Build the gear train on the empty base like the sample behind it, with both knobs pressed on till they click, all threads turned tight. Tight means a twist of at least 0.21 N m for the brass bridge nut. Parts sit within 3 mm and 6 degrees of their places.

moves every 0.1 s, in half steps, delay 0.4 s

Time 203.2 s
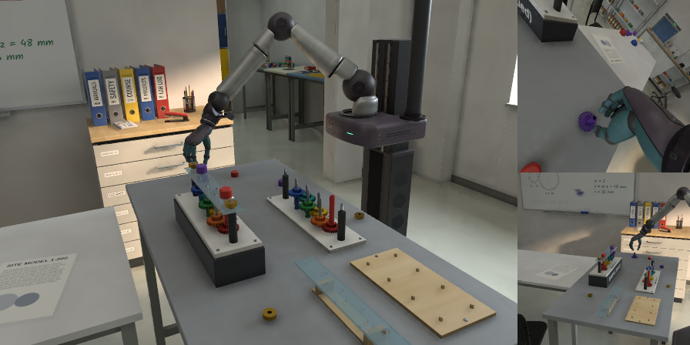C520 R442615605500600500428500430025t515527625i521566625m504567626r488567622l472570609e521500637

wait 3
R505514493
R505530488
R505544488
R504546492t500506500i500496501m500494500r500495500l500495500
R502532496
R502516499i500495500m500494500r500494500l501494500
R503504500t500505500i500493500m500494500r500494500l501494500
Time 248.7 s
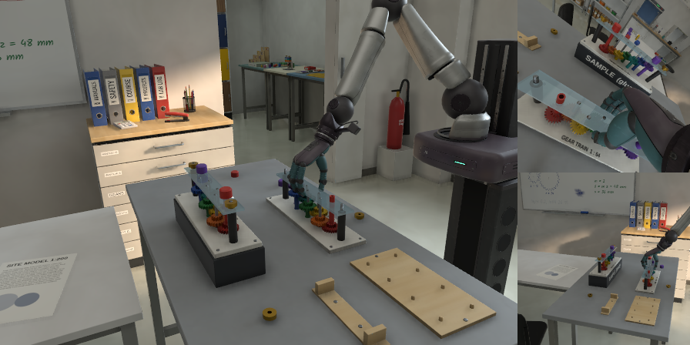C520 R533608515504600491409500458047t515515625i520577626m503577625r488577622l473573609e596488570

Rt500497500r499503500
R503496500m501501500l500503500
R503482500l500503500
R503464500
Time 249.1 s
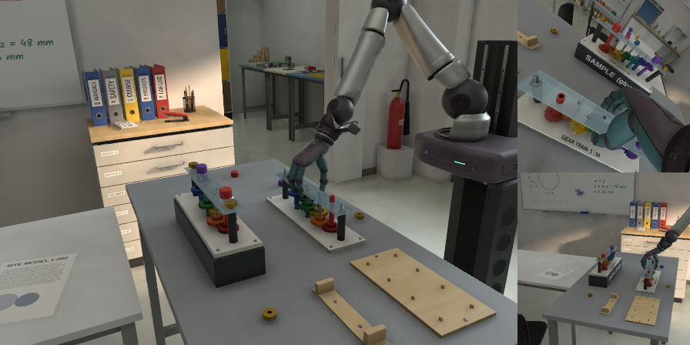C520 R533608515504600491409500458060t515509625i521584626m503584625r488584622l473582610e596488571

R502450499t500501500
R503446500
R502460499
R501480502
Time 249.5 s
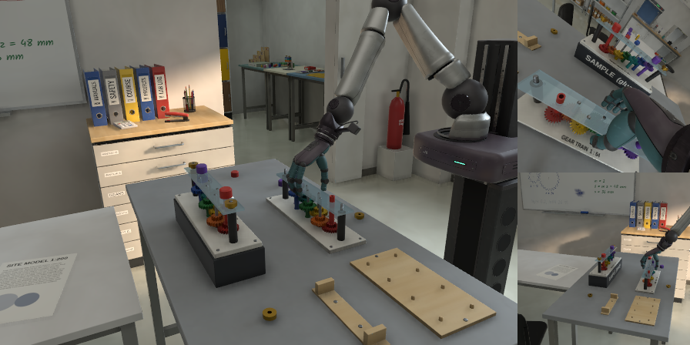C520 R533607515504600491409500458063t515508625i521585626m504586625r487586622l473587609e598485568

hold
hold
hold
hold
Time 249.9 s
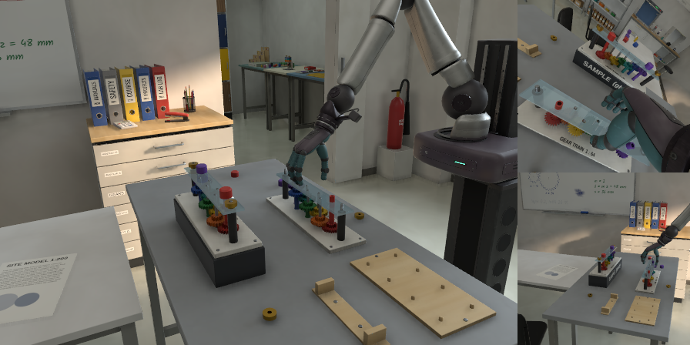C520 R533599515504600491409499458062t515508625i521585626m504586625r487586622l473588609e603479561

Rt500498500i500503500m500495498r500499500
Rt500492501i498510501m500478490r500484496l500493501
Rt500485500i496516500m501465472r501462478l504468495
Rt500483499i495516498m502466457r502459458l507452474
Rt500487497m503480464r503472455l505461455
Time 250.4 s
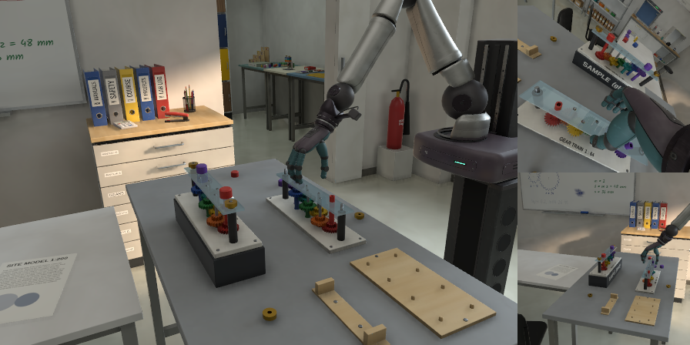C520 R533599515504600491409500458062t515508625i521585626m504585625r487586622l473588609e603479561

Rm501493478r502490469l503483459
Rt500498499m500498491r501498488
Rm500499495l500501493
Rr500500498 B500501500
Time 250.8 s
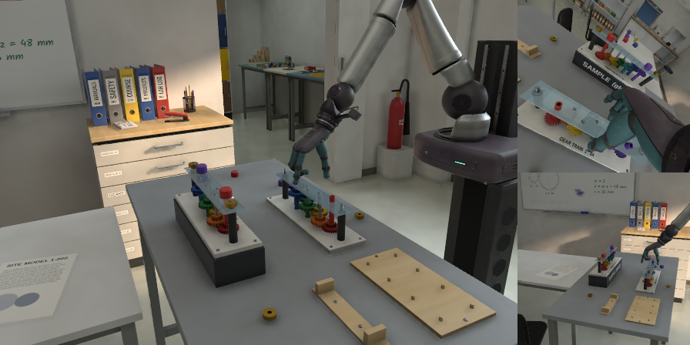C520 R533599515504600491409500458068t515492624i516603625m506547590r489544591l478546596e603479561

Rt501499500m500500499r500501496l500501496 B500508500
B501520500
Rt500499500r500500498l500500498 B502535500
Rt499500500r500500499 B503548500
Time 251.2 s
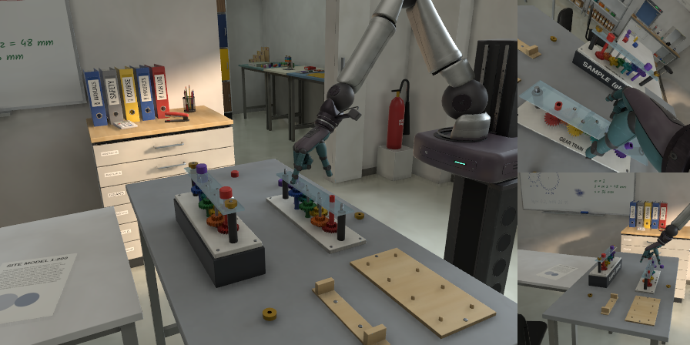C520 R533599515504600491409500458071t515488623i515605624m506543575r490540570l479538563e603479561

B503556501
B503560501
B502559500
B502554500
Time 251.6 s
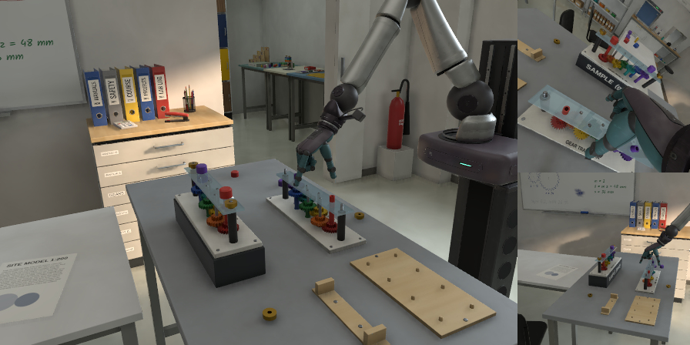C520 R537599506504600491409500458072t515487623i515605624m506543574r490540567l479539560e609479548

B502546500
B502535500
B501521500
hold
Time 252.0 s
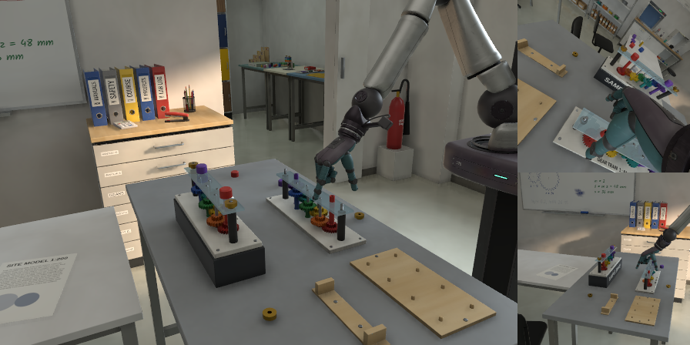C520 R547599482504600491409500458072t515488623i515605624m506543574r490540566l479539560e618479525

hold
hold
hold
hold
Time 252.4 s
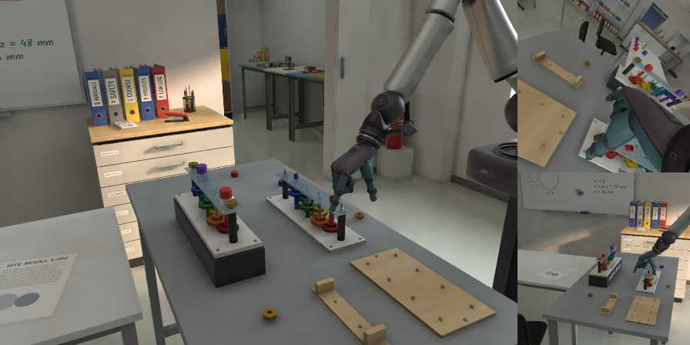C520 R552599469503600491409500458072t515488623i515605624m506543574r490540566l479539560e623479515

hold
hold
hold
R512496527501492502500t501513502i500493502
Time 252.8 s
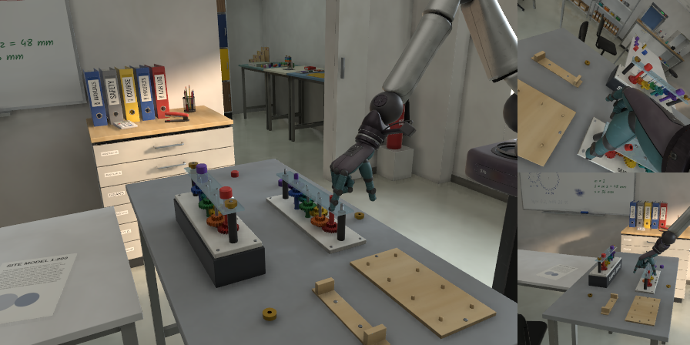C520 R552599471504600491409500458072t515487623i515605624m506543574r490540566l479539560e622479516

R521494556503484503500t501517500i500489501
R535492591504474502500t500515498i500485500
R541494612504466502500t500510493i500488495
R543508620505464503500t500511486i500488486
